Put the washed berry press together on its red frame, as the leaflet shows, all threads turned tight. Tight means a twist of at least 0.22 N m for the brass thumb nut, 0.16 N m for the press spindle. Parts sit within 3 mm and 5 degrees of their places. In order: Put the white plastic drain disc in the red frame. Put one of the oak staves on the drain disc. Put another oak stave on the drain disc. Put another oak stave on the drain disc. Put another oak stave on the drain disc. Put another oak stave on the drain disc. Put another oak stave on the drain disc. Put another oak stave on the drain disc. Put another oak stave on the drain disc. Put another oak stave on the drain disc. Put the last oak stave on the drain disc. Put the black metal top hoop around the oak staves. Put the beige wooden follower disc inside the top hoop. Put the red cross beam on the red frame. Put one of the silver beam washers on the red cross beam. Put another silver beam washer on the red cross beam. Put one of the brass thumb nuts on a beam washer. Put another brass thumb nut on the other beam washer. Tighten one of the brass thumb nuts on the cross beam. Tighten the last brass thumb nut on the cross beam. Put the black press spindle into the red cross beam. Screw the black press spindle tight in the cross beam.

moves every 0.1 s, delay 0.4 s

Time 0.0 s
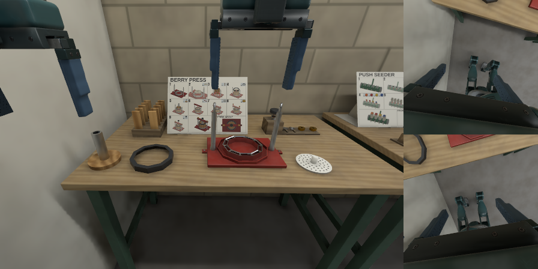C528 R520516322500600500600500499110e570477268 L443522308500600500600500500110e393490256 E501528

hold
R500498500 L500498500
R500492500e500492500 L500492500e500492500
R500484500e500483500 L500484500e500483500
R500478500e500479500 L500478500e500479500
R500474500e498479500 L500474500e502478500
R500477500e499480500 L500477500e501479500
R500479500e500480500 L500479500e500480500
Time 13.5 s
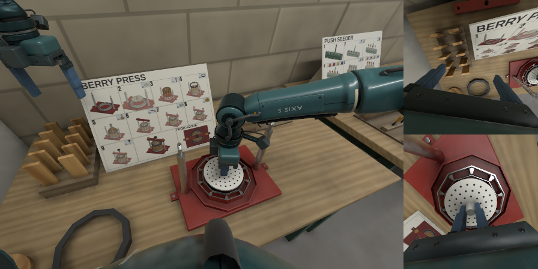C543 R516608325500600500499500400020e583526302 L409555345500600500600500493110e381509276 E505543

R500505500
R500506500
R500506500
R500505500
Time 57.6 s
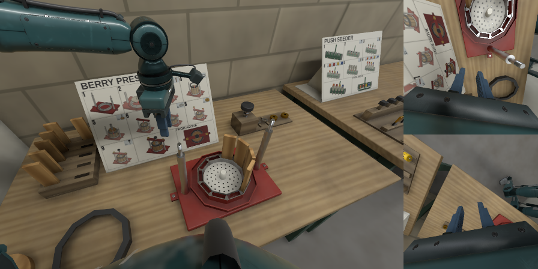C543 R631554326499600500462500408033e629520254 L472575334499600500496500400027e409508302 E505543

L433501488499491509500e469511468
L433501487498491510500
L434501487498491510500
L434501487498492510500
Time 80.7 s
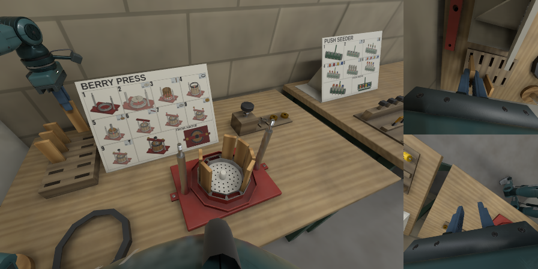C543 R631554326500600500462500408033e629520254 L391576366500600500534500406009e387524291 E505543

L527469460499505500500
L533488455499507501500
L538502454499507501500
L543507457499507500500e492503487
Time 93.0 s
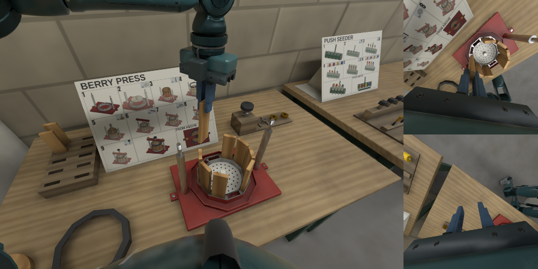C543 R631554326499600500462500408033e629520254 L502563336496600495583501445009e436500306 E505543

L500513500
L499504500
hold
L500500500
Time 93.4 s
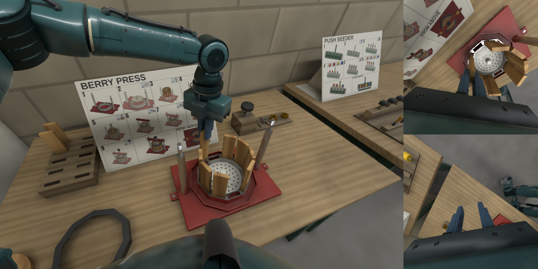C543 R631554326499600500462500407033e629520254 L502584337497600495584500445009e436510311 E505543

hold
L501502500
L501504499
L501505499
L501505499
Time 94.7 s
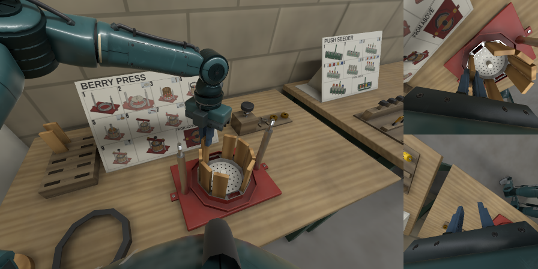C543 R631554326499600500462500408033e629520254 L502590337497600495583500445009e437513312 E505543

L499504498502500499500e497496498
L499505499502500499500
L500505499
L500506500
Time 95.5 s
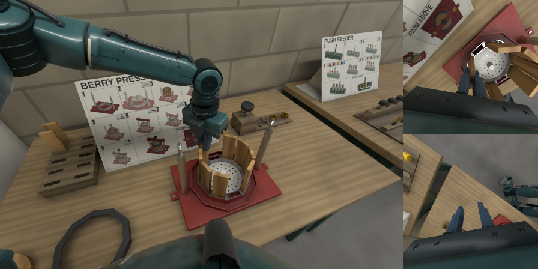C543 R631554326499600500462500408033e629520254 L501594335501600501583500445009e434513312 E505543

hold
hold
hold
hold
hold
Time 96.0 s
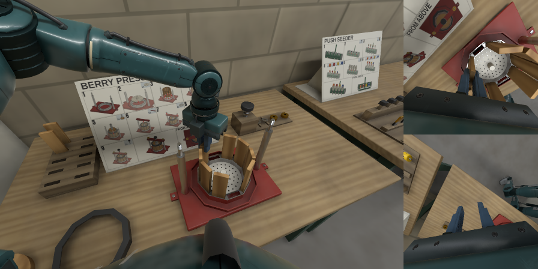C543 R631554326500600500462500408033e629520254 L501594335501600501583500445009e434513312 E505543

L500493500
L500481500
L497467499500501500500
L489455499500502500500e486478489
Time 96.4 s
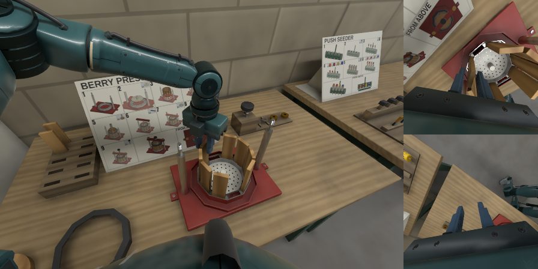C543 R631554326499600500462500408033e629520254 L501595335501600501583500445027e434513312 E505543

L475456497500503500500e474478485
L456470495500506500500e458487483
L442484495499508500500e447497480
L437490495499509501500e445503477
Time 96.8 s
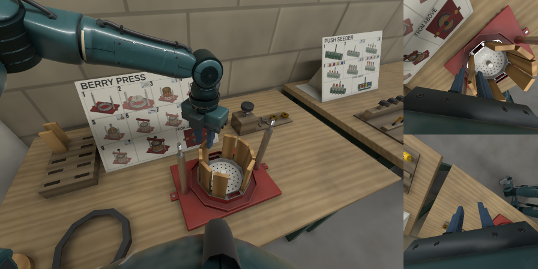C543 R631554326499600500462500408033e629520254 L501587335501600501583500444027e433510310 E505543

L437492496500509501500e448507474
L437493498500509501500e451510471
L437493501499509501500e455513470
L437493503499509500500e460515469
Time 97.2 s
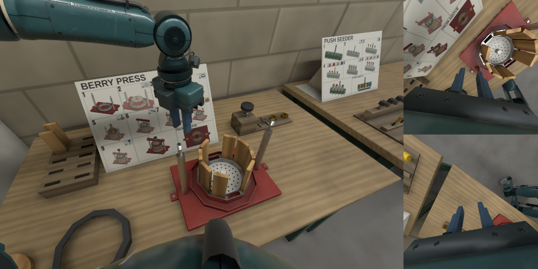C543 R631554326499600500462500408033e629520254 L483572334501600501578500438027e415504302 E505543

L436493504500509501500e465516469
L436493506500509501500e471516471
L437493508500509501500e477515475
L437494510500509501500e482514479
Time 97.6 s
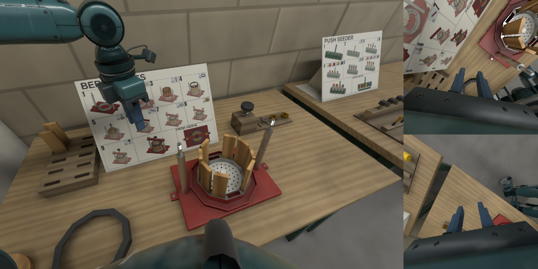C543 R631554326499600500462500408033e629520254 L455568333501600501569500428027e393508290 E505543

L437497512500509501500e486514483
L438505514500509501500e490513488
L440513517500509501500e494511494
L441519518500509501500e497509499
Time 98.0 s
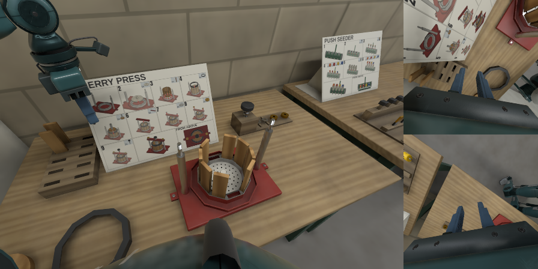C543 R631554326499600500462500408033e629520254 L427565335501600501558500419027e379515276 E505543

L443526518500508501500
L447532518500507501500
L458539515500506501500
L476547509
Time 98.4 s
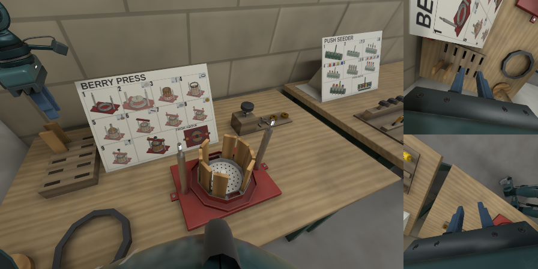C543 R631554326499600500462500408033e629520254 L400567341501600500546500411027e375521271 E505543

L489547504501501502500
L496536502e500507502
L499521501e501501502
L500508501
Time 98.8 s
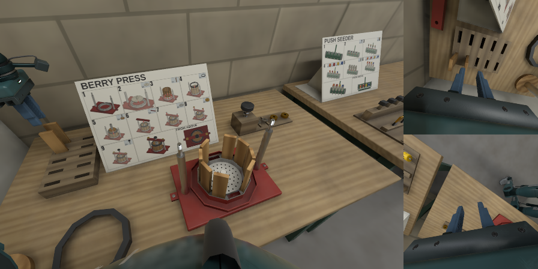C543 R631554326499600500462500408033e629520254 L378580348501600499536499407027e375525273 E505543

hold
L500500500
hold
L500500500500500500473
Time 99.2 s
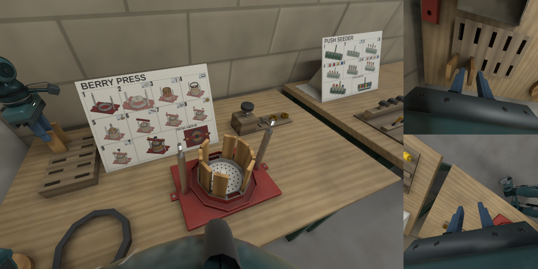C543 R631554326500600500462500407033e629520254 L375596348500600500535500406027e375529274 E505543

hold
hold
hold
hold
hold
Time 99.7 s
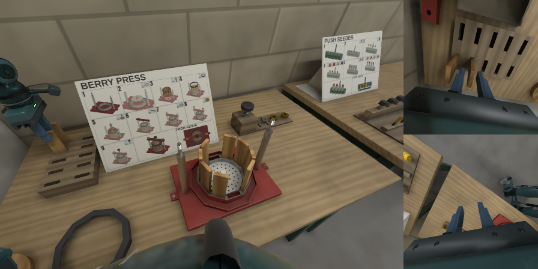C543 R631554326499600500462500408033e629520254 L375596349500600500535500406022e375529274 E505543

L500494500
L500481500
L501466499
L502452498
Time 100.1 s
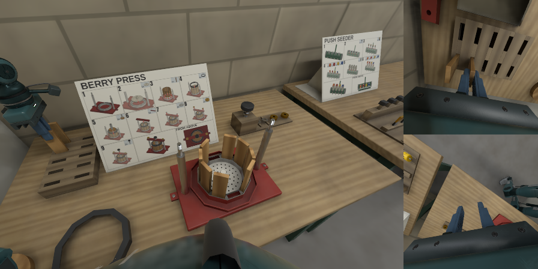C543 R631554326499600500462500408033e629520254 L375596349500600500535500406009e375529274 E505543

L512452489
L528466473
L540481461500500501500
L545489457499500501500
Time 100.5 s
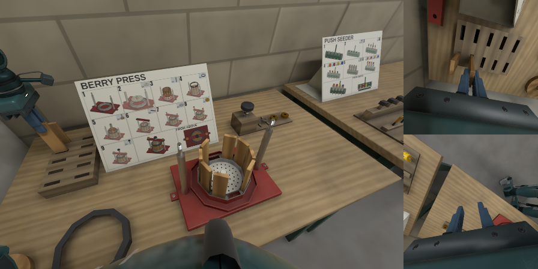C543 R631554326500600500462500408033e629520254 L376585348500600500535500406009e375527273 E505543

L546491457e493506481
L547492457499501500500e495504485
L550492459e498500492
L553492465499500500500
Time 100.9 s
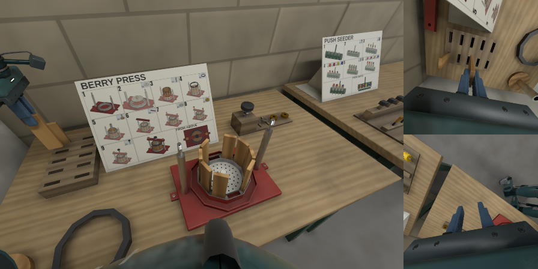C543 R631554326499600500462500408033e629520254 L389571336498600501535502406009e371527265 E505543

L555491469499500501500
L557491471
L558491473499500500500
L559491474e521465527
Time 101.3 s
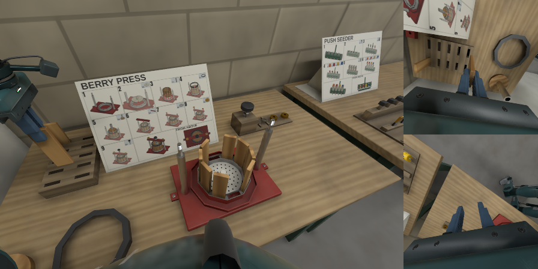C543 R631554326500600500462500408033e629520254 L411567318497600502535502406009e369529258 E505543

L560491478499500500500e529459531
L562491485e539457536
L564491490500500500500e547459537
L564491492e554462533
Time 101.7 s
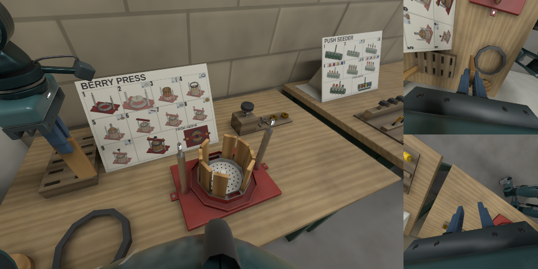C543 R631554326500600500462500408033e629520254 L436563306496600501535503406009e373520266 E505543

L564491493e558468529
L565490496499500500500e562473526
L565491501e564479522
L565492507e563486517
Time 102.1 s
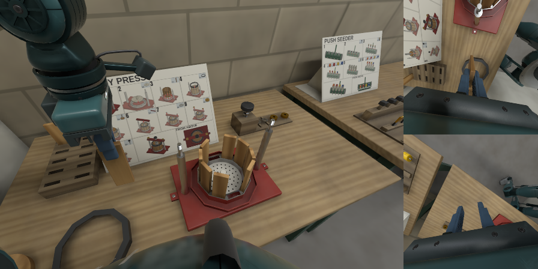C543 R631554326500600500462500408033e629520254 L462558300494600502535504406009e390501281 E505543

L564492510500500499500e562492514
L563492511500500500500e562497510
L561497511e560502507
L556509510e555508506
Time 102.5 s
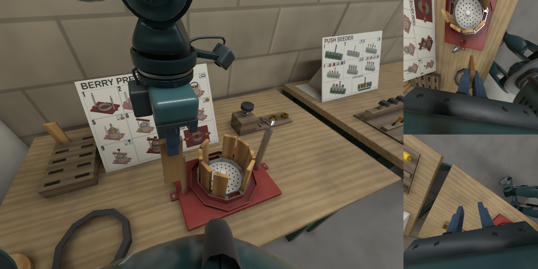C543 R631554326500600500462500408033e629520254 L490554300493600501535504406009e417489292 E505543

L542527508
L521548504501500499500
L506559502e513521513
L501559501e510520512
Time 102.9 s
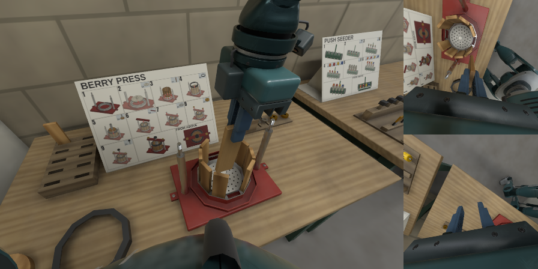C543 R631554326500600500462500408033e629520254 L517552305492600501535504406009e444487297 E505543

L500550500e509518510
L500535499
L500520500
L500508500
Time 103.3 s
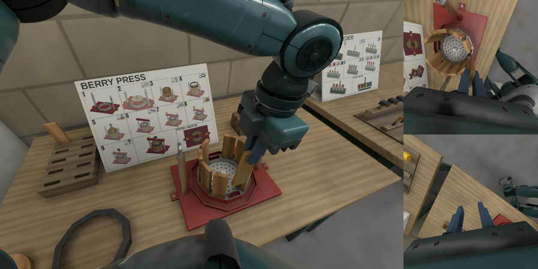C543 R631554326500600500462500408033e629520254 L525573307492600502535505406009e457494301 E505543

hold
L500500500
hold
L500500501
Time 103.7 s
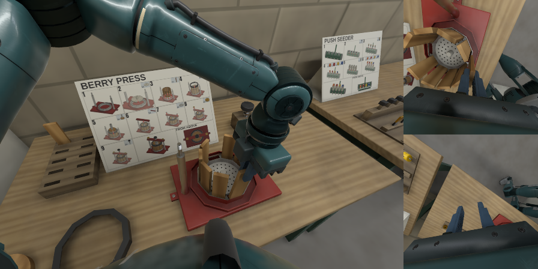C543 R631554326500600500462500407033e629520254 L525586306493600502535504406009e460501305 E505543

L499501503
L499502505
L499503505499499500500
L499503504
L499504502
L500504501
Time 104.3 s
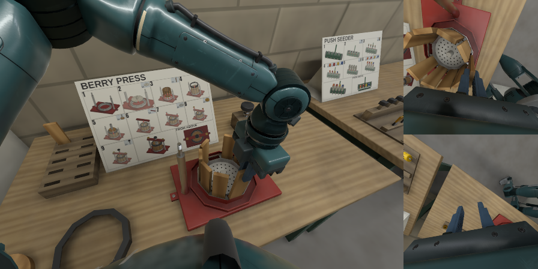C543 R631554326499600500462500408033e629520254 L525586307493600502534504406009e460501305 E505543

L502502500
L502501500500500499500
L499502500500500497500
L497503501499500496500
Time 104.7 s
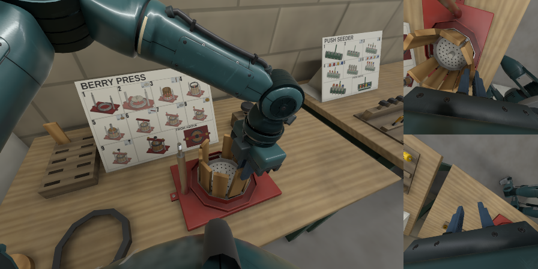C543 R631554326499600500462500408033e629520254 L524588309493600501535504407009e459503306 E505543

L497504501499500497500
L497504501499500497500
L497504500499500497500
L497504500500500498500
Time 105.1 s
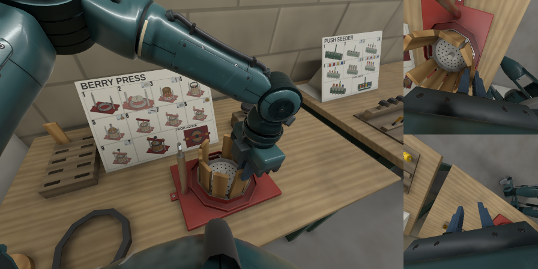C543 R631554326499600500462500408033e629520254 L524589309495600501535503407009e459503306 E505543

L499505500500500499500
L500505500
L500505500
L500504500
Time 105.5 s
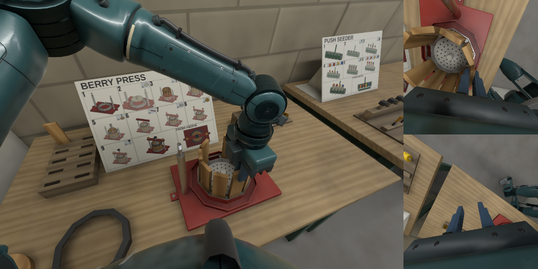C543 R631554326499600500462500408033e629520254 L523591309500600500535500406009e455505308 E505543

hold
hold
L500500500500500499518
hold
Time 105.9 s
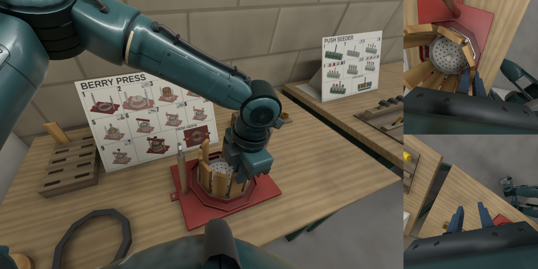C543 R631554326499600500462500408033e629520254 L523593309501600500535499406009e454506308 E505543

L499500500500500500500
hold
L500499500
L500490500e500492496
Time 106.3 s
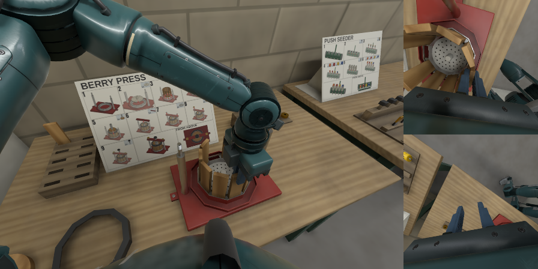C543 R631554326499600500462500408033e629520254 L523594309501600500535499406012e454506309 E505543

L500477500500500501500
L495464501
L486454504
L471454509e464480490
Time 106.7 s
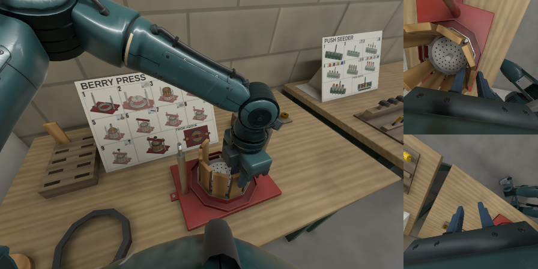C543 R631554326499600500462500408033e629520254 L523593309501600500535499406027e454506309 E505543

L457460514e454483489
L450465516e449489488
L449466517e450494486
L447472518e451499485
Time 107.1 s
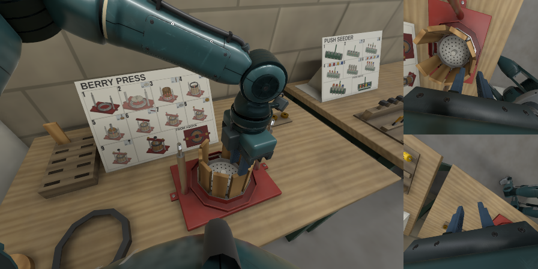C543 R631554326499600500462500408033e629520254 L520578310501600500535500407027e448499305 E505543

L444480519e452504485
L441487520e453508484
L439491520e456512483
L439493520e459514482
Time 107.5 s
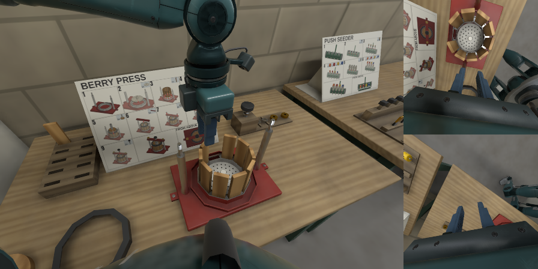C543 R631554326499600500462500408033e629520254 L499561317501600500536500407027e427493300 E505543

L440493521e464514481
L439493521e469514482
L439493521e473515483
L439493521e477514484
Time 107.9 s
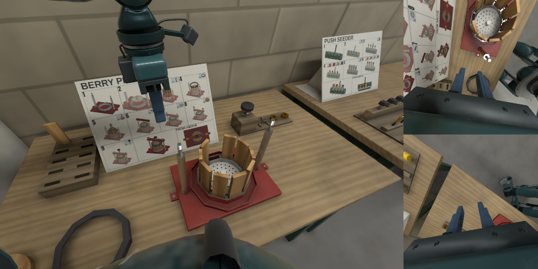C543 R631554326499600500462500407033e629520254 L473555325501600500536499407027e405497292 E505543

L440493521e482512486
L440493522501501501500e486510489
L439494522e489509492
L439499521e492509495
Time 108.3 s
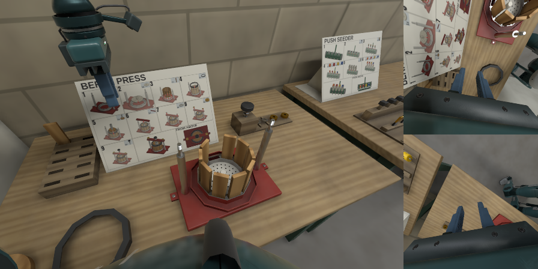C543 R631554326499600500462500408033e629520254 L446551334501600499536499407027e391504284 E505543

L441506521e495509498
L446520519e495512501
L451535518e494516502
L454544517e495518503
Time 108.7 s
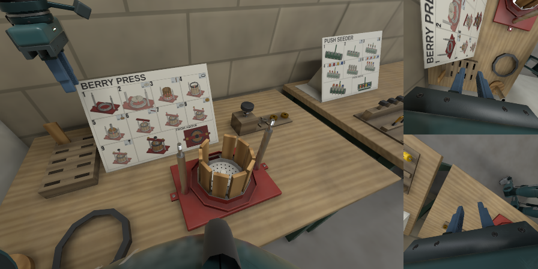C543 R631554326499600500462500407033e629520254 L420548343501600500535500406027e384509279 E505543

L455546516e498517506
L456546516e501516509
L457547516e504516513
L467550513
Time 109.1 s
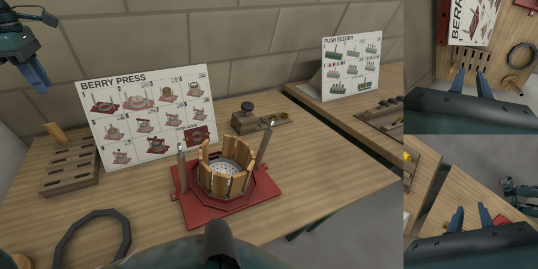C543 R631554326499600500462500407033e629520254 L396556351501600500535500406027e381514278 E505543

L482553507
L493545504
L498531502
L500517501
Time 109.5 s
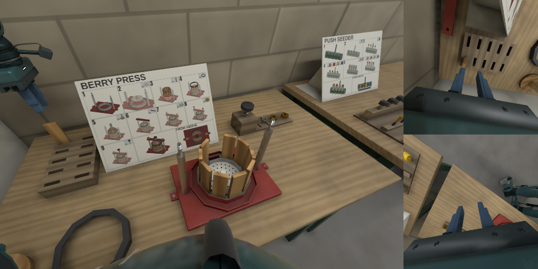C543 R631554326499600500462500408033e629520254 L376576357500600499535499406027e381521282 E505543

hold
hold
hold
L500500500500500500473
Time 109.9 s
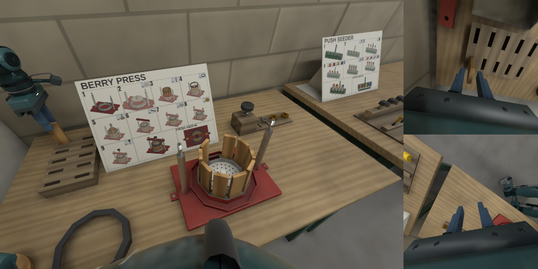C543 R631554326500600500462500407033e629520254 L372595359500600500535500406027e382529285 E505543

hold
hold
hold
hold
